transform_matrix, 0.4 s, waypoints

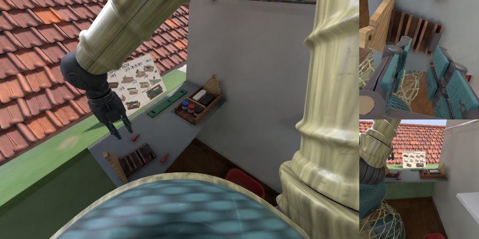R 409 203 239, 1 0 -100, 60 -80 1, 32. Base. Camera 128 -4 609, 66 -3 -75, -5 -100 0
matrix: 0.803 0.596 0.005 0.409 0.596 -0.803 -0.004 0.203 0.002 0.006 -1.000 0.239; gripper: 0.032
base: 0.000 0.000 0.000

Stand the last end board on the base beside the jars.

matrix: 0.816 0.579 0.001 0.341 0.579 -0.816 0.007 0.272 0.005 -0.005 -1.000 0.222
